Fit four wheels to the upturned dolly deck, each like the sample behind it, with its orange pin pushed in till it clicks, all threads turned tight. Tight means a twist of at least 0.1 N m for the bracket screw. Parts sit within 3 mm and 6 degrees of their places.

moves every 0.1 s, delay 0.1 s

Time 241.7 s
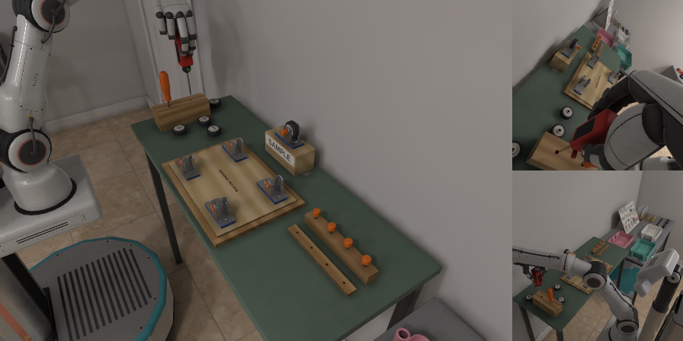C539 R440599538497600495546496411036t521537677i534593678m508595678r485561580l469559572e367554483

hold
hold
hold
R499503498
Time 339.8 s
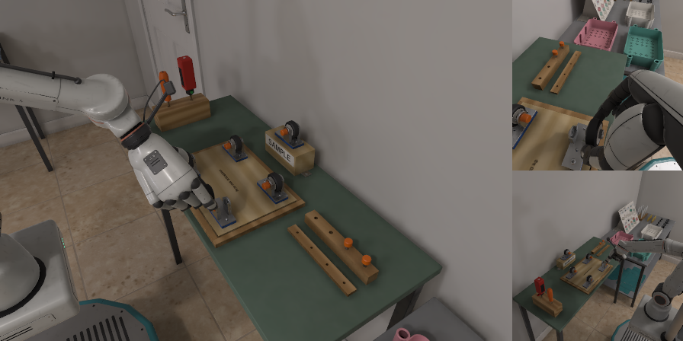C539 R470635400534586537548518414026t521534676i522598678m509564589r486561579l469559572e340540360

R514503507500501499500
R510504505
R507505503
R504504501
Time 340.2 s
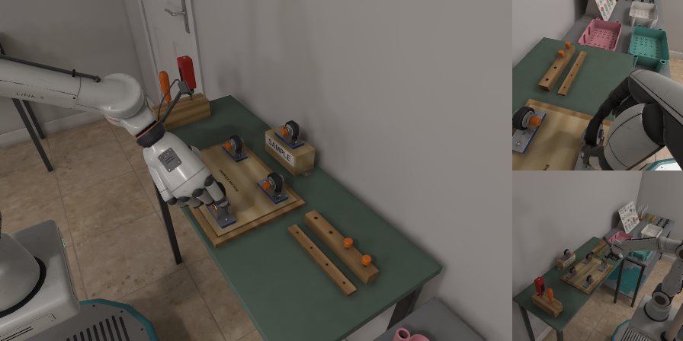C539 R475637403534586537548518414026t521534676i522598678m509564589r486561579l469559572e348540363

R501504500
R499504500
R500503500
R501501500
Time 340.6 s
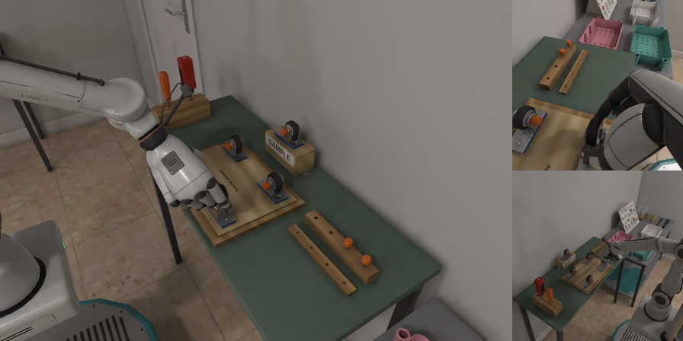C539 R476639404535586537548518414026t521534676i522598678m509564589r486561579l469559572e349539364

R502501501
R501501501501500498500
R500501500502500496500
R498501498504500493500
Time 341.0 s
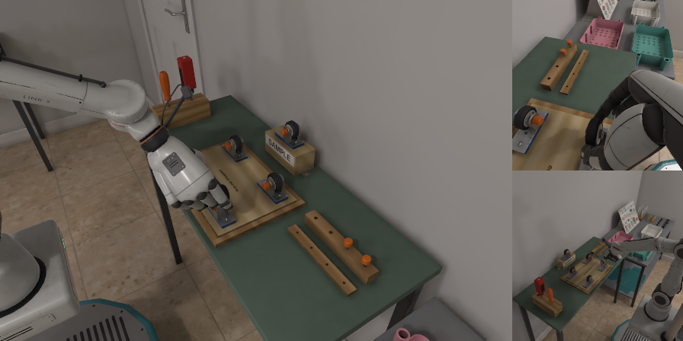C539 R477640404536585538548518414026t521534676i522598678m509564589r486561579l469559572e350539364

R498503497505500491500
R497503497504500492500
R496503498503500494500
R497502499502500496500
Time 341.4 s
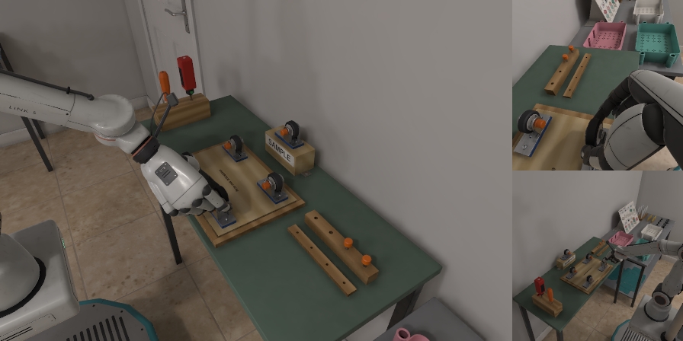C539 R476641403545578543550518415026t521534676i522598678m509564589r486561579l469559572e345540362

hold
hold
R500503500
R500508500
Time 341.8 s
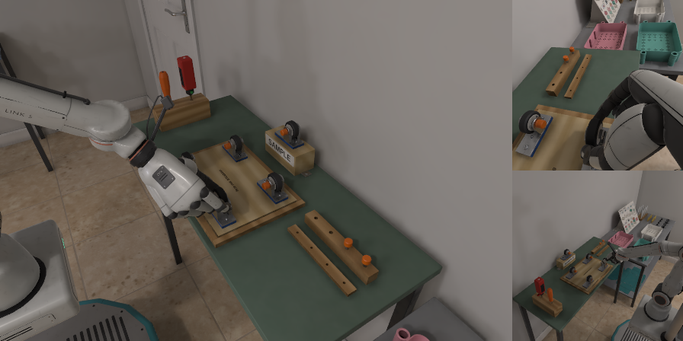C539 R476641403547576544551518416026t521534676i522598678m509564589r486561579l469559572e344540361

R499511500
R499511500
R500509499
R500506499
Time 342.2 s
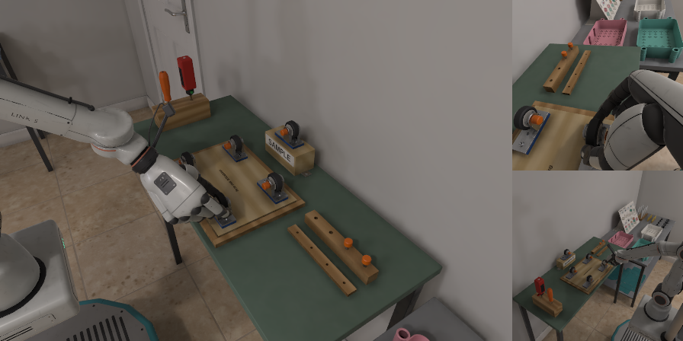C539 R475646403547577544551518416025t521534676i522598678m509564589r486561579l469559572e346540363

R500504499
R500501500
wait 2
Rt501513497i501488497
R500499500t500499500i500499500
R500498500i500501500
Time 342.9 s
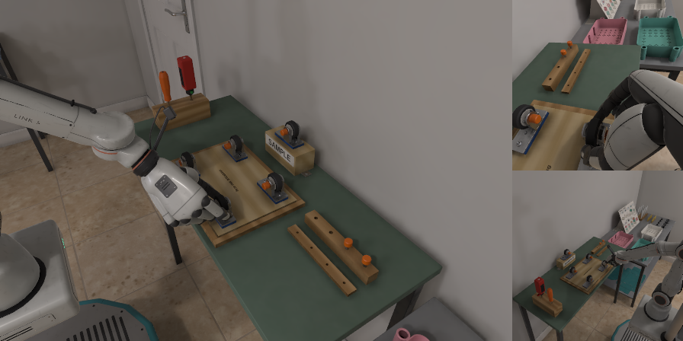C539 R476647403547577544551518416026t521534676i522599678m509564589r486561579l469559572e348540363

Rt500499500i500501500
R500498499t500499500i500502500
R500497499t500498500i500502500
R500493500t500492500i500508500m500499506r500497504l501498504
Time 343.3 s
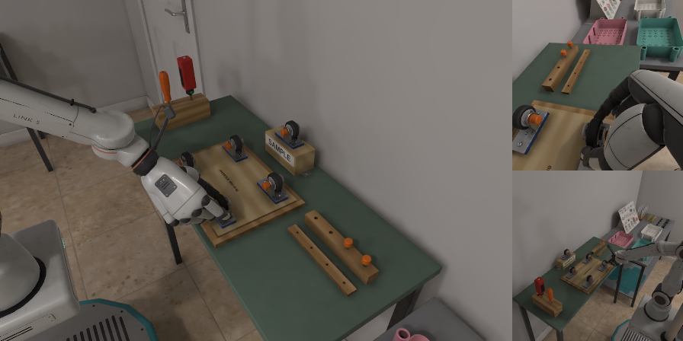C539 R476647403547577544550518416030t521531677i522602678m509564589r486561579l469559572e347540363

R499488500m500499508r500496505l500498505
R499483500m500499508r500498508l501498508
R501479499m500500509r500499505l501499506
R505477499495497501500m500499508r500500503l500500504
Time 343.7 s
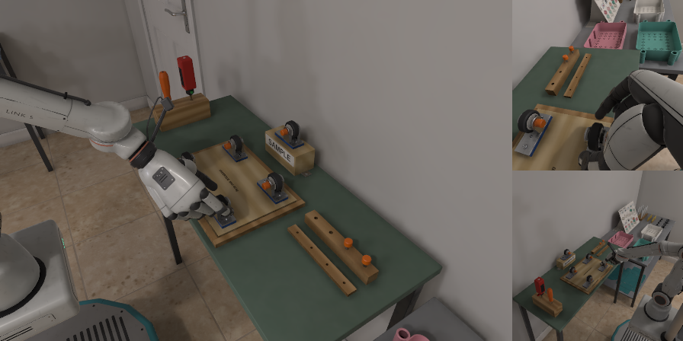C539 R476641403547576544551517416040t521524677i522609678m509562598r486558587l469557579e344540362

R509475497489493503500r500500503l500500502
R518481494485491504500m500500503r500500503l500500502
R528488491482489503500r500500503l501500502
R533496491479488503500r500500503
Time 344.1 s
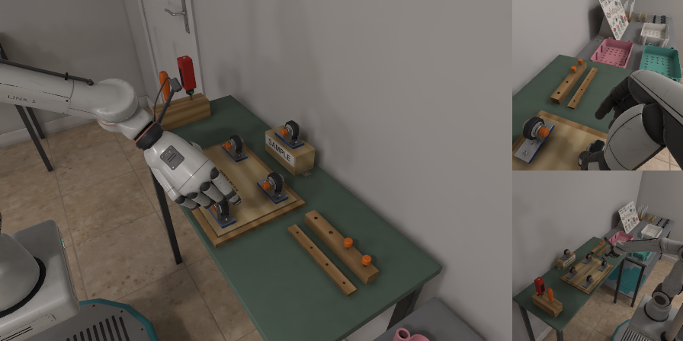C539 R481632401540585534559505419040t521524677i522609678m509562605r486558591l469556583e345540362

R532501490478488504500l501499501
R531504491477487504500r500500502l501499501
R529504491478487503500
R529504492477487503500
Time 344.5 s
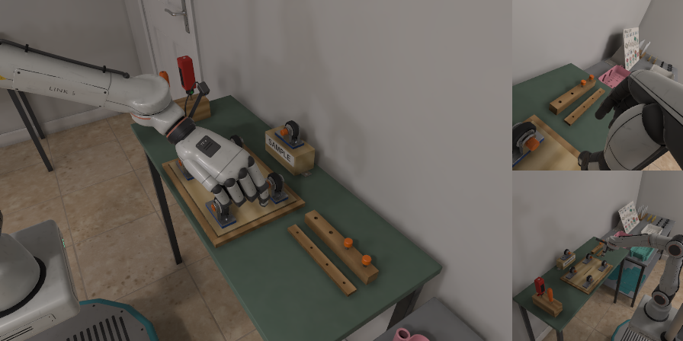C539 R495633396530595510574483435041t521524677i522609678m509562605r486557594l470556584e359540368

R528504492477487503500
R527504493477486503500
R527503492477486503500
R526504492477486503500
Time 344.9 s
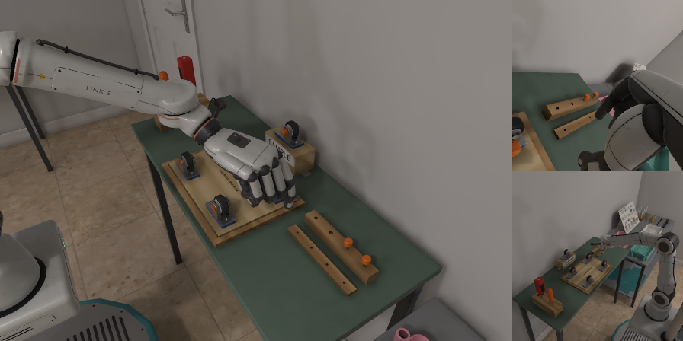C539 R507635392525595481587469461041t521524677i522609678m509562605r486557594l470555584e372542374

R526504493477486502500
R526504493477486502500
R526505492477486503500
R526506491477486503500
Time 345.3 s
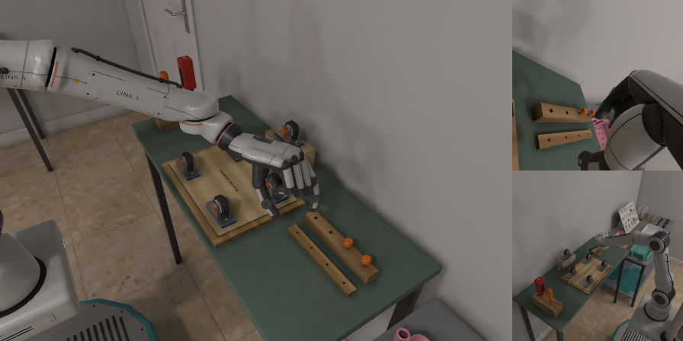C539 R519636387527585455593465492041t521524677i522609678m509562605r486557594l470555584e383546378

R527506491478486503500
R528507490478486503500
R529508489478486503500
R529509489479487503500
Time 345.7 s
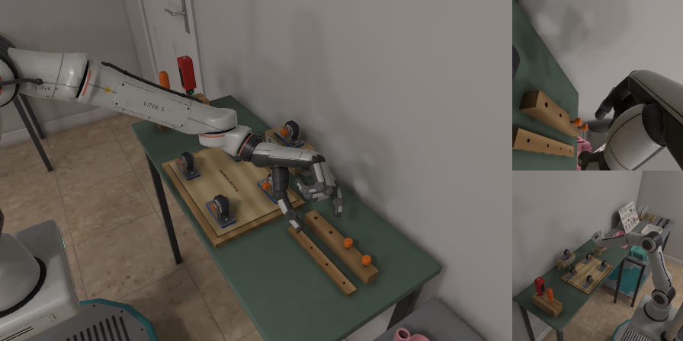C539 R532638382534567434594473522041t521524677i522609678m509562605r486557594l470555584e393551381

R529509489481488502500
R523508490486490502500
R516505493491493501500
R508502497496496500500
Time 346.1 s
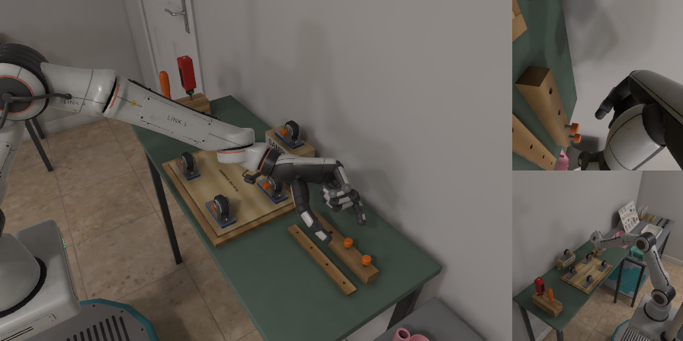C539 R545641377543550425590485541041t521524677i522609678m509562605r486557594l470555584e402557382

R502501499
R500499500500499499500
hold
hold
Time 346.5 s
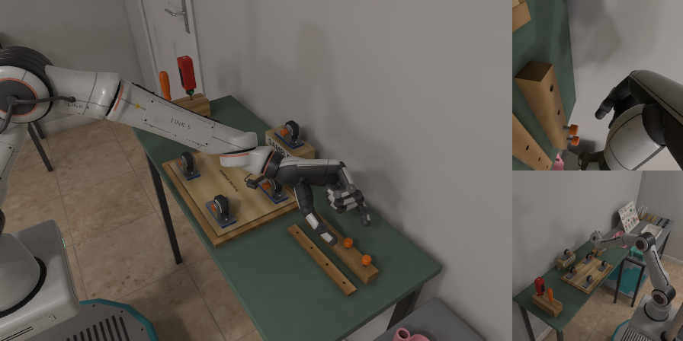C539 R546641377545548425589486544041t521524677i522609678m509562605r486557594l470555584e404558381

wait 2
R498499500
hold
R498498500
hold
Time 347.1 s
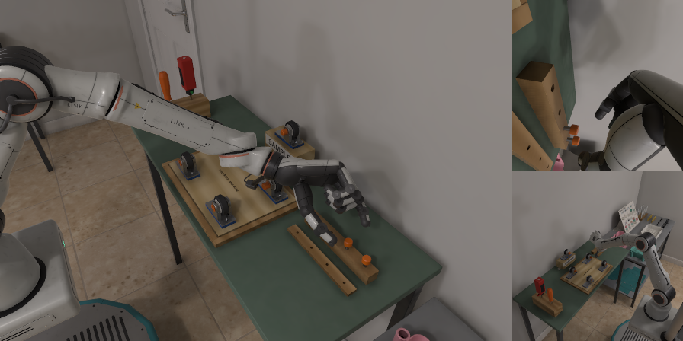C539 R546641377545548425589486544041t521524677i522609678m509562605r486557594l470555584e404557381

hold
hold
R500503499t500506500i499494500
R501508498500501500500t500512500i499489500
R501512498t500512500i500488500
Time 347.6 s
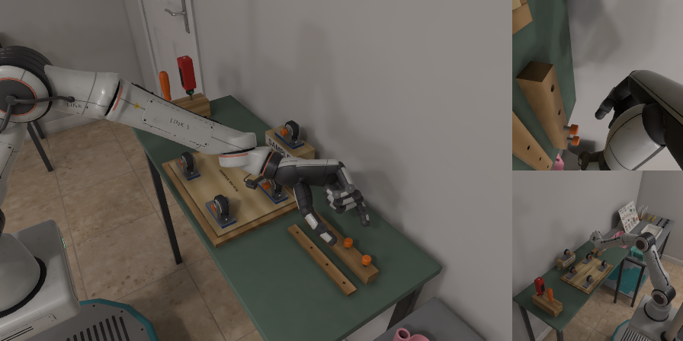C539 R546642377545548425589486544039t521525677i521608678m509562605r486557594l470555584e404558381

R500513498t501507499i501493499m500500499r500500499l500500499
R499511499t500499500i500497500m499500500r500499500l500500501
R499509500t500499500i500498500m500500501l500500501
R499507500t500511498i501488497m500500498r500500498l500500498
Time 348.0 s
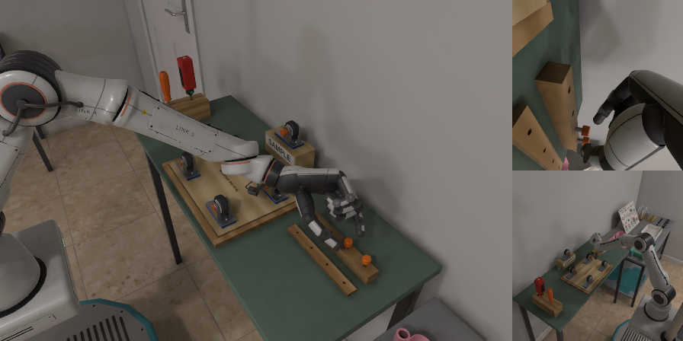C539 R546647376544548424589486543022t522535676i522597678m509562605r486557593l470555584e407560382

R499505499t500501500i500498500m500500501r500501500l501500500
Rt500502500i500497500m500500501
Rt501509498i501491498m500500497r500501498l500501498
R499499500t500499501i499503501m500501500r500500501l500500501
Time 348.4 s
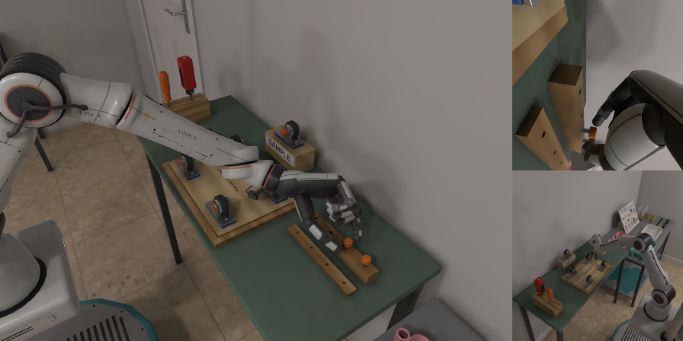C539 R546650376544548424589486543017t521538676i522593678m509561605r486557593l470555585e408561382

Ri499506501m500500501l500500501
hold
Rt500503500i500496500
Rt500506500i500496500
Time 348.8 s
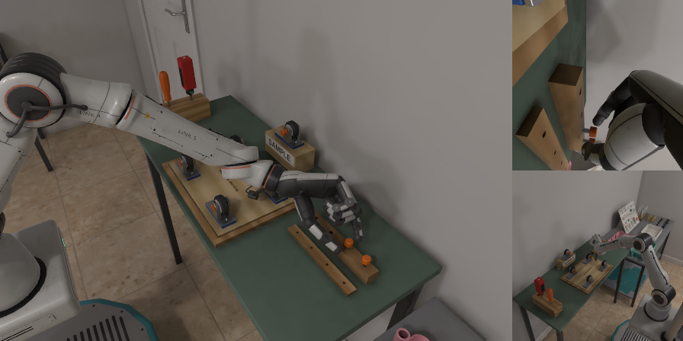C539 R546650376544548424589486543018t521538677i522594678m509562605r486557594l470556585e408561382

Rt500506500i500496500
Rt500505500i500495500
Rt500504500
Rt500504500i500495500
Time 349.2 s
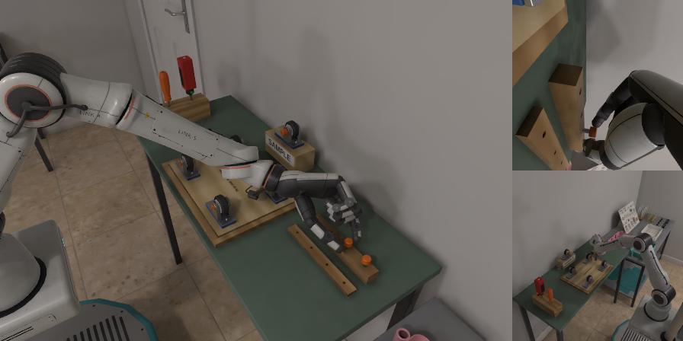C539 R546650376544548424589486543009t521545677i522589678m509562605r486557594l470556585e408561382

Rt500504500i500495500
Rt500504500i501495500
Rt500503499i501496499r500500499
Rt501514495i502486495m500500497r500500496l500500497
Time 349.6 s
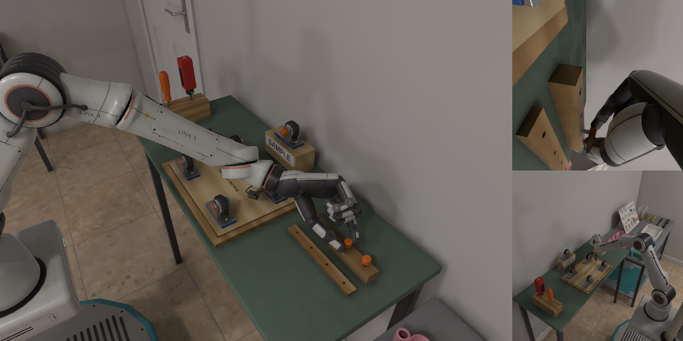C539 R546650376544548424589486543003t522548677i522585679m509562605r486557594l470556585e408561382

Rt502525491i504476490m500499495l501500496
Rt503529489i505472488m500500495r500500496l501501496
R499498500t503529489m500500495r500500496l501501496
R499496500m500500495r500500496
